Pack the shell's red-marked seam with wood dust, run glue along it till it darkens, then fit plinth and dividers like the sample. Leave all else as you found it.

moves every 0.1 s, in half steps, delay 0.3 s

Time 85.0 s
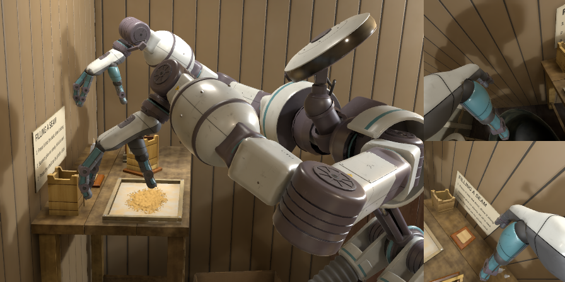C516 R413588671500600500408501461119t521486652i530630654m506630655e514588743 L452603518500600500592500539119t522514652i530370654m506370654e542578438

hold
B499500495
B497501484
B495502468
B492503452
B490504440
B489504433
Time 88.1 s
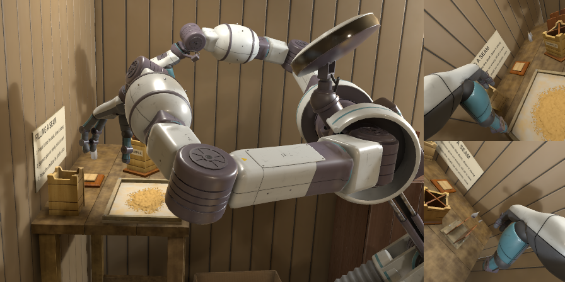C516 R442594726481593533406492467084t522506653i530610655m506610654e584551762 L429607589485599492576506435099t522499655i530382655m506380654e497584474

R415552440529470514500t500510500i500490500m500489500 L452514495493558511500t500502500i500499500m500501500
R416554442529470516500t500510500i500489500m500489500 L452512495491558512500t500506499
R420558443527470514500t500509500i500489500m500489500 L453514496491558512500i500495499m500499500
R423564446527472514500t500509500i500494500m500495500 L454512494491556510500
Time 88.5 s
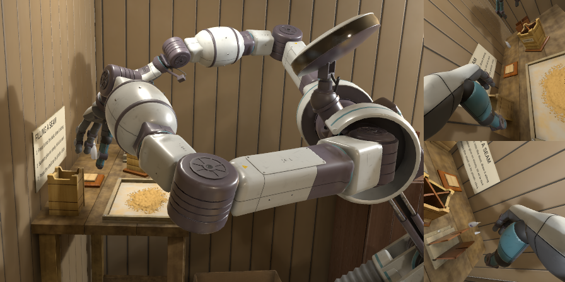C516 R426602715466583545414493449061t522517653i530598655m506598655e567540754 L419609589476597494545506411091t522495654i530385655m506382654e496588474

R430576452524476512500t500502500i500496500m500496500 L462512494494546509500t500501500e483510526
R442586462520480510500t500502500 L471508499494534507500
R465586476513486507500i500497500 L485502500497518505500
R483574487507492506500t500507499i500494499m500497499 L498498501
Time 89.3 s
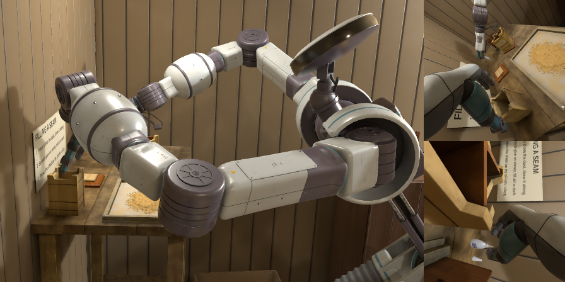C516 R404630701445564553431500428034t522531653i530584654m506586654e540548746 L408612588466594501498500400102t522503653i530381654m506381654e492593481

hold
hold
L500512500t500499500i500503500m500502500
L498528501t500496500i500506500m500505500
L494544500i500506500m500505500
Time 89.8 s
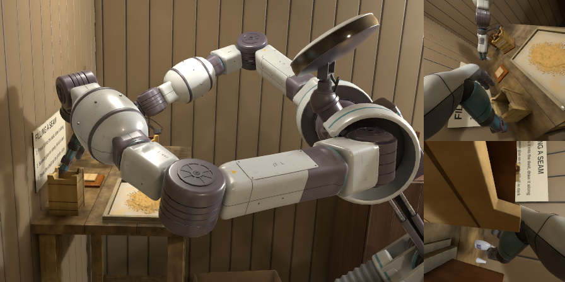C516 R404632700444564553431500427037t521529653i530587655m506587654e540549746 L408613588466594501498500400102t522503653i530381654m506381654e492593481

L493554502t500496500i500506500m500505500
L493554502t500496500i500506500m500505500e502520499
L495548503i500506500m500505500
L496538501t499496500i500506500m500505500
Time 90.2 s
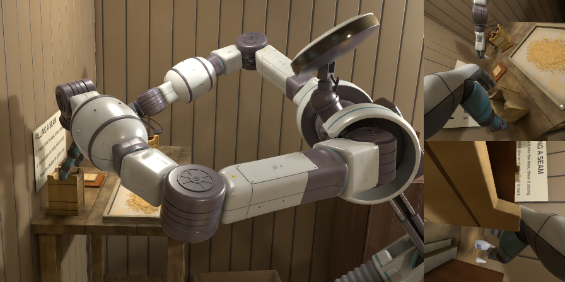C516 R404632700444564553431500427037t521529653i530587655m506587654e540549746 L407621588466594501498500400092t522499654i530387654m506386654e492597480

L498532501t499497500i500506500m500505500
L498520499t500497500i500506500m500505500
L498514499t500497500i500501500m500505500
L498506499t500497500m500505500
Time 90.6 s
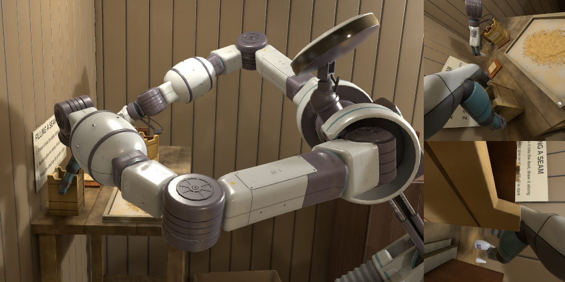C516 R404632701444564553431500427037t521529653i530587655m506587654e540549746 L406630588466594501498500400081t521495654i530395654m506392654e493601480

Lt500496500m500505500
Lt500496500m500505500
Lt500501500i500501500m499500500
Lt500486500i500510500m500504499
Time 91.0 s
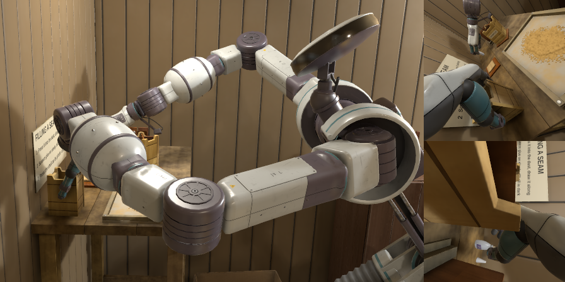C516 R404632701444564553431500427037t521529653i530587655m506587654e540549746 L406631588466594501498500400075t521492654i530396654m506398654e493602480

Lt501471497i500519498m500509498
Lt502460493i500525496m501513497
Lm500514497
R500502500 L500498500t503460493i500527496m500517497
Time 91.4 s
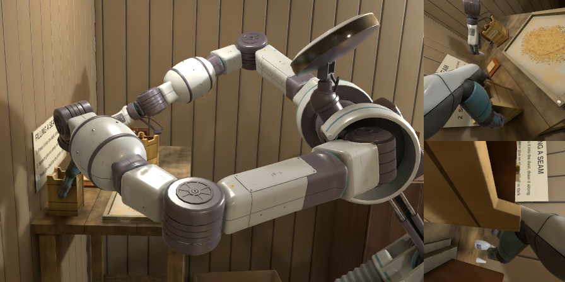C516 R404632700444564553431500427037t521529653i530587655m506587654e540549746 L406631588466594501498500400070t521489654i530399654m506399654e493602480

R495510505 L502488501
R489518511500502500500 L502470501
R485526517500504500500 L504440501501498496500e495466503
R485530519500504500500 L508418502505494491500
R487528517 L520420503516484479500
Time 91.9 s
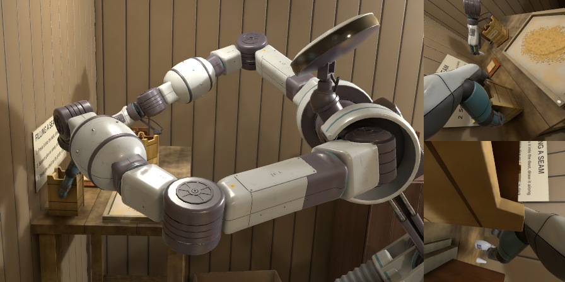C516 R403634701445564553431500427037t521529653i530587655m506587654e539551746 L406630588466594501498500400069t522489654i530400655m506400654e493601480

R489522511501502498500 L534440503525474467500
R492516508 L539458500531470461500
R495508505 L539470502532468459500
L539482502532468459500e523516467
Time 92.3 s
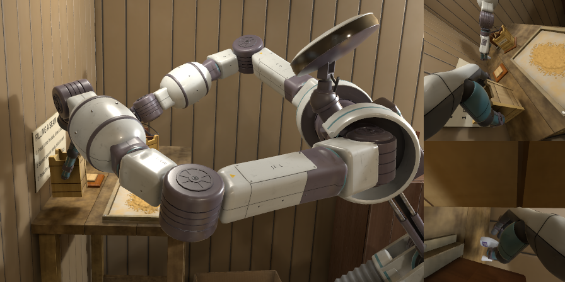C516 R400640705446565554429501429037t521529653i530587655m506587654e536554745 L409615589476597506507508401069t522489654i530400655m506400655e493595480

R499502502 L541486503531468461500e529518460
R500500500 L543492503531468461500e534524457
L543500501532470459500e536530458
L541508501532470459500e541532455
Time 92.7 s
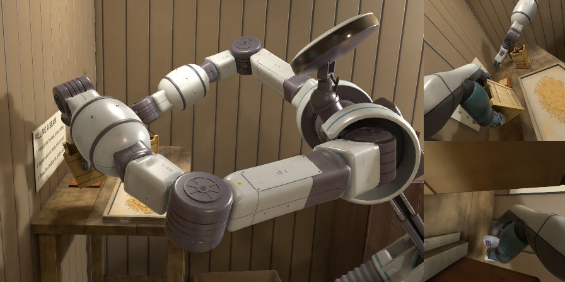C516 R399641706447565555429501429037t521529653i530587655m506587654e535554745 L420608591504596529539525411069t522489654i530400655m506400655e498599473

L543516501532468459500e546532452
L545520502531468461500e550530451
L545524502533468461500e552528454
L545532504534468459500e556528453
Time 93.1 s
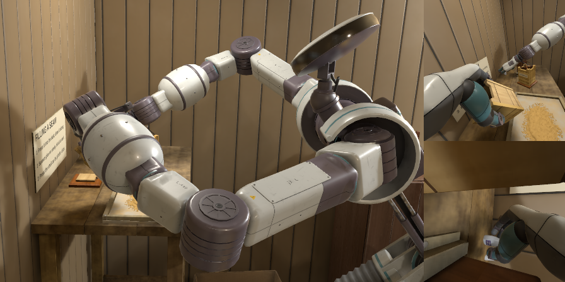C516 R399641706447565555429501429037t521529653i530587655m506587654e535554745 L429609592520584550563528428069t522489654i530400655m506400655e507605463

L547540504532470459500e556524455
L547548504531470461500
L545552504531470461500
L541558503528472466500
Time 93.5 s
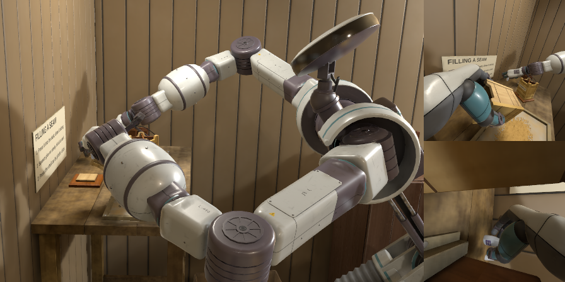C516 R399641706447565555429501429037t521529653i530587655m506587654e535554745 L441615594527559576587519455069t522489654i530400655m506400655e518610453

L534562503522478473500
L520550503513488483500
L508532502
L500516500
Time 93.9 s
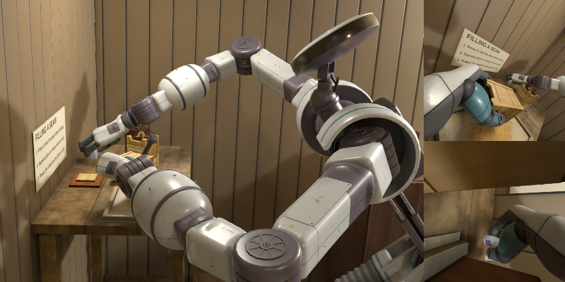C516 R399641706447565555429501429037t521529653i530587655m506587654e535554745 L448624595522538590597504475069t522489654i530400655m506400655e528613446

hold
hold
hold
Rt500503500i500496500m500497500
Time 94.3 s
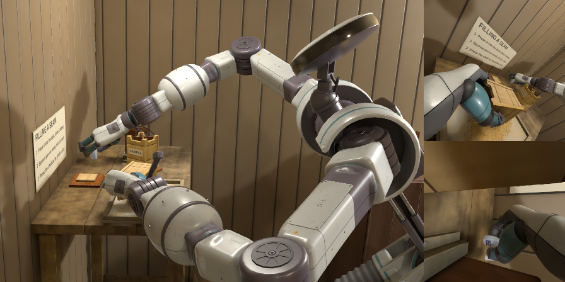C516 R399641706447565555429501429037t521529653i530587655m506587654e535554745 L450630596521533592598500478069t522489654i530400655m506400655e529615446

Rt500505500i500494500m500495500
Rm500495500
Rt500504500i500494500m500495500
Rt500504500i500494500m500495500
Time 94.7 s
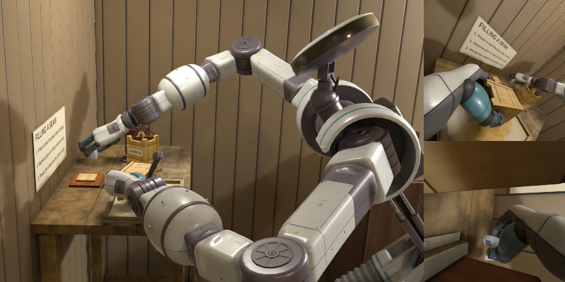C516 R399641706447565555429501429032t522532653i530584655m506584655e535554745 L450630596521534592598500478069t522489654i530400655m506400655e529615446

Rt500504500i500494500m500495500
Rt500504500i500494500m500495500
Rt500504500i500494500m500495500
Rt500499500i500499500m500495500
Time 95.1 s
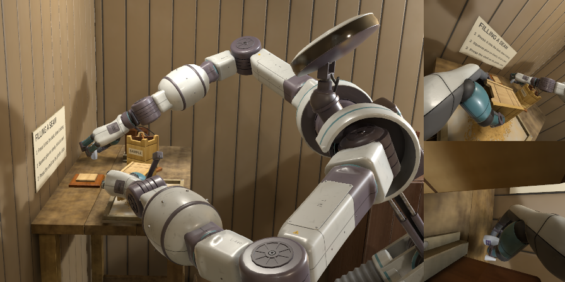C516 R399641706447565555429501429020t522537653i530577655m506578655e535554745 L450630596521534592598500478069t522489654i530400655m506400655e529615446

Rm500495500
Rm500495500
Rm500495500
Rm500495500
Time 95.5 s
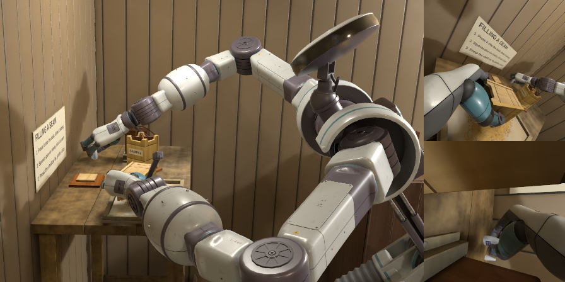C516 R399641706447565555429501429017t521536654i530575655m506572655e535554745 L450630596521534592598500478069t522489654i530400655m506400655e529615446

Rt500504499i500497499m500500499
Rt500508498i500494498m500500498
Rt501510498i500493498m500499499
Rm500498499
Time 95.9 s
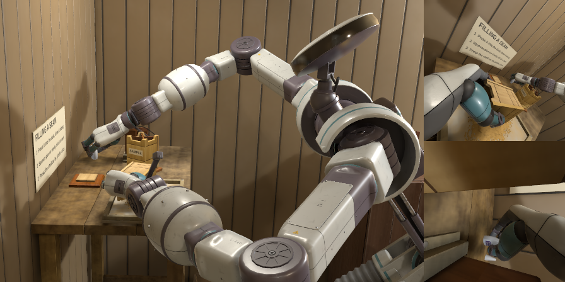C516 R399641706447565555429501429014t521537653i530574655m506568654e535554745 L450630596521534592598500478069t522489654i530400655m506400655e529615446

hold
Lt502460492i499526495m501515496
hold
Rt502508498i500494498
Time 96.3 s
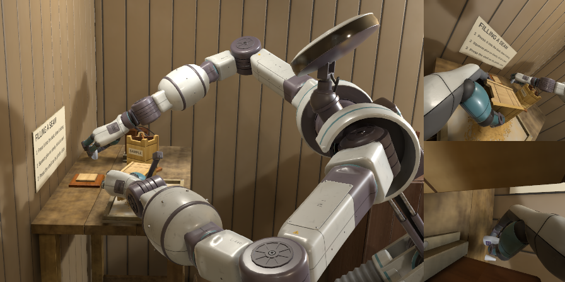C516 R399641706447565555429501429012t521538653i530574655m506568654e535554745 L450630596521534592598500478069t522489654i530400655m506400655e529615446

Rt502509498m500498499 L502504501
Ri500493498 L501514502e501498498
L503522503501500498500
L503524503
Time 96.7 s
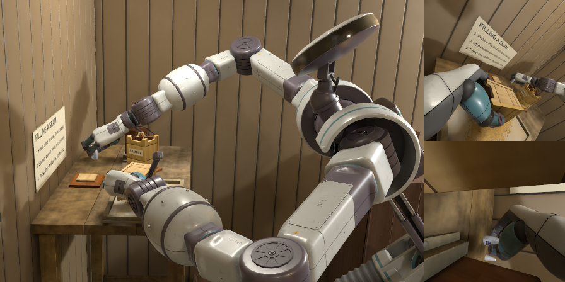C516 R399641706447565555429501429012t521538653i530573655m506568654e535554745 L450630596521534592598500478069t521489653i530400654m506400654e529615446

Rt502510498 L503526503499500498500
L502522501
Rt502510497m500497499 L502516501
Ri499492497 L500512500
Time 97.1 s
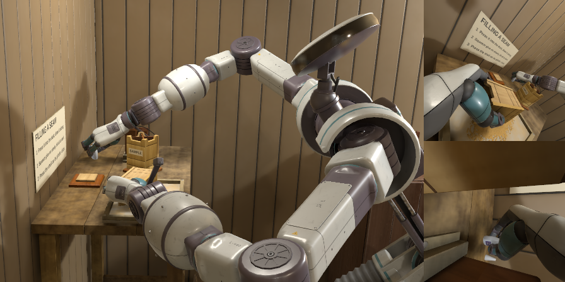C516 R399641706447565555429501429011t521539653i530573655m506568654e535554745 L451636596521534592598499478069t521489653i530400654m506400654e529616446

Rt502510497 L502512507
L505512520
L506512531
L510510534
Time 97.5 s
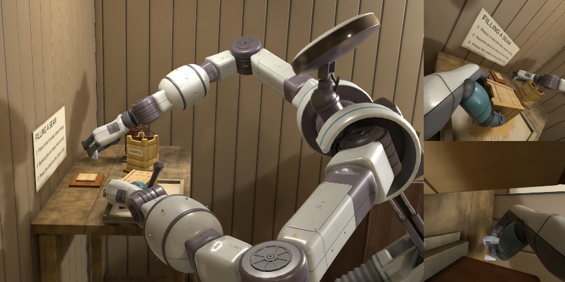C516 R399641706447565555429501429011t521539653i530573654m506567654e535554745 L451637597521533592598499478069t523489653i530400654m507400654e529617447

L510510534
L509510536
L507510535
L508512533
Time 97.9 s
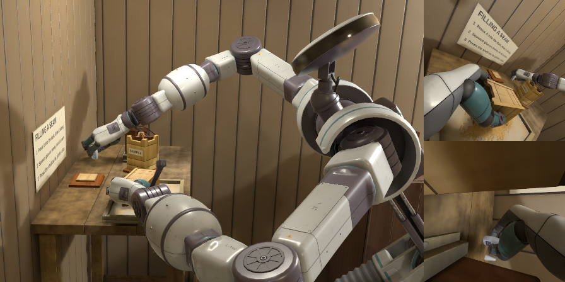C516 R399641706447565555429501430011t521539653i530573654m506567654e535554745 L453637604521534592598500478069t523489653i530401654m507400654e526620449

L508512533t499459493m500514498
L509512536
L507510529e485514519
L504512518e491504510
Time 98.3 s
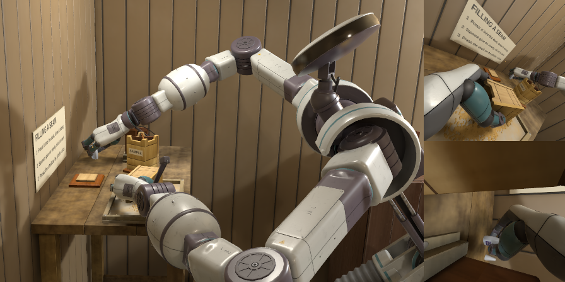C516 R399641706447565555429501430011t521539653i530573654m506567654e535554745 L454637609521534592598500478069t523489653i530401654m507400654e523625454

Le497502503
hold
hold
hold
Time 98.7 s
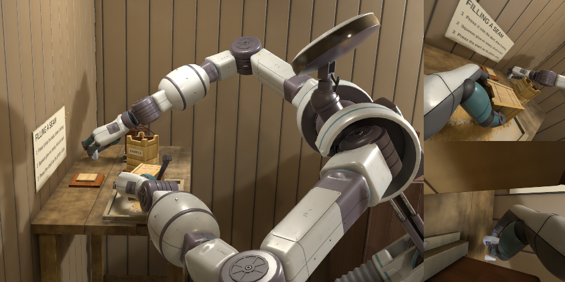C516 R399641706447565555429501429011t521539653i530573654m506567654e535554745 L455637613521533592598500478069t523489653i530401654m507400654e522627456

L501500504
R498500501 L501484504498502499500
R500490500 L501452504499502502500
R500472500 L502424501502504507500
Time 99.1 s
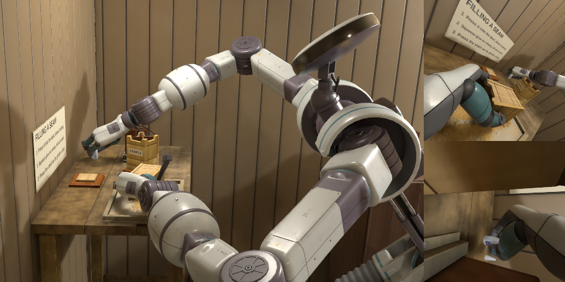C516 R399641706447565555429501429011t521539653i530573654m506567654e535554745 L455636613521534592598499478069t522489653i530401654m507400654e522627456

R502442499e513470497 L508414500508508523500
R502422499e518458494 L510422501513512537500
R503434497502500501500e515460491 L508448500510510532500
R502458494504500501500e506472491 L502474499507506520500
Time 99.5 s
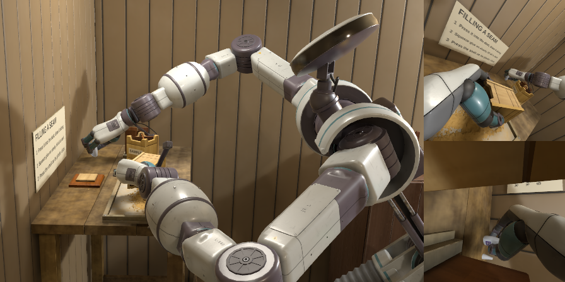C516 R399633706447565555429501429011t521539653i530573654m506567654e537551745 L456621614521533592596511474069t519489653i530401654m506400655e520621455

R500474494504500501500 L502486501507504514500
R501474496503500503500 L501488502505504512500
R503472497503500503500 L503488503505506512500
R503470495504498501500 L505486503505504512500t504459493i499525496m501515497
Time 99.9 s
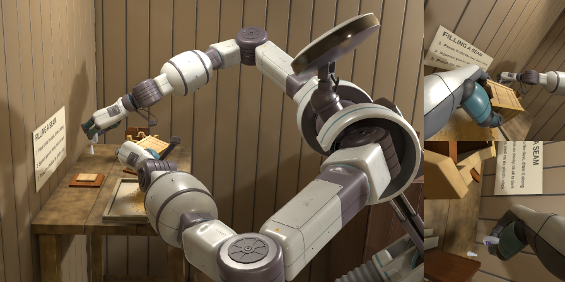C516 R399624705446563556429502429011t521539653i530573654m506567654e539544743 L457615613520532593591528470069t519489653i530401654m506400655e519617454

R504472493504498501500 L503486503505504512500e492450498
R503468488505498503500 L502486501504504516500e485418496
R513448468520494511500 L502468499509506529500e486418498
R525430445535488518500 L512454501515508543500e491460502
